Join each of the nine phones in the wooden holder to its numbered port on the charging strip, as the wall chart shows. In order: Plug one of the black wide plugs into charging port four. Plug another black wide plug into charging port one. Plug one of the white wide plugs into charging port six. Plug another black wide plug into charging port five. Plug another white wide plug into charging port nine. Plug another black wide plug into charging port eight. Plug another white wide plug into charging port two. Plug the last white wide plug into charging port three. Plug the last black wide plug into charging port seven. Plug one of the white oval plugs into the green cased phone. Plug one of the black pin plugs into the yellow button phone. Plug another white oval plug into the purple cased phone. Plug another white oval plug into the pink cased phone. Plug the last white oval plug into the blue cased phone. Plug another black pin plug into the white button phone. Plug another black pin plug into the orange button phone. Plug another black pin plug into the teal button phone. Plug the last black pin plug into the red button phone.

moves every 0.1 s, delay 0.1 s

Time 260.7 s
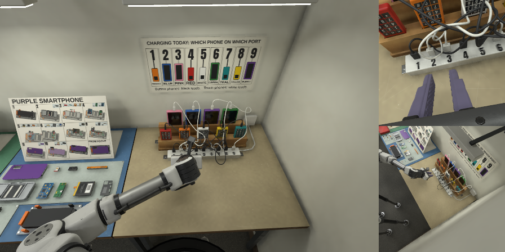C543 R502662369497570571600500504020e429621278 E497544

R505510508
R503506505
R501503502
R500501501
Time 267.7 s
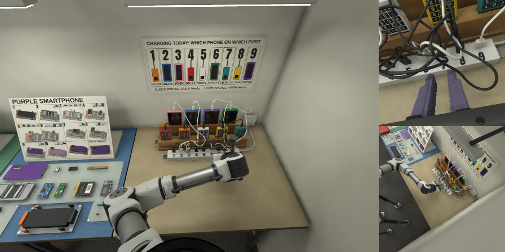C543 R540666375496571571600501505018e457633305 E497544

R502501520500500499503
R502501524500500499497e505495509
R501500524
R500500521500501500492
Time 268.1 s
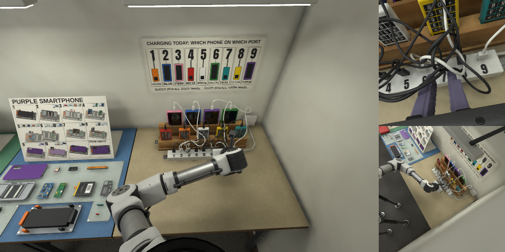C543 R541666382496571571600500505021e459632308 E497544

R500501517
R500501513500500499491
R500500508
R500500504
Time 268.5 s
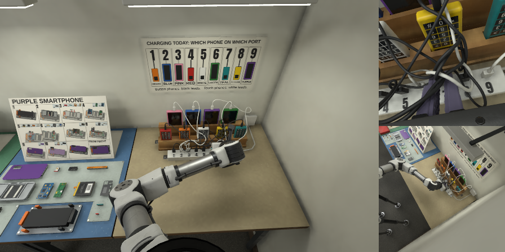C543 R541667390497571570600500504008e461631310 E497544

hold
hold
hold
hold
hold
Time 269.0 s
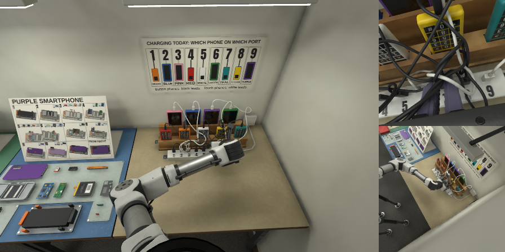C543 R541667391497571570600499504008e461631310 E497544

hold
R500501501501500501500
R500502502
R500504501
R500505501
R500506500
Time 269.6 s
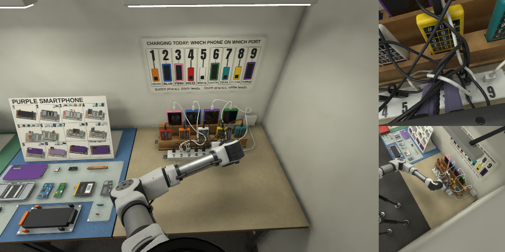C543 R541667391497570571600500504008e461631311 E497544

R500506500
R500507500
R500509500
R501509499
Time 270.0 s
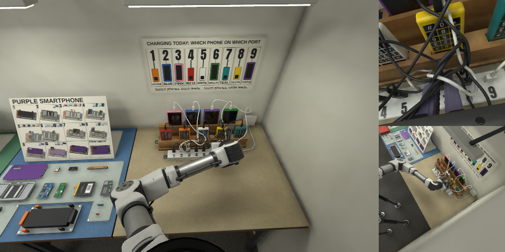C543 R541668391497570572600500504008e461632310 E497544

R501509499
R501500500499500500500
hold
hold
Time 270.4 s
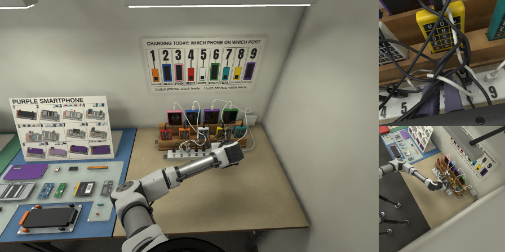C543 R541668391496570572600500505008e461632310 E497544

R500500500
hold
hold
R501501500499500500500
R501502499498500500504
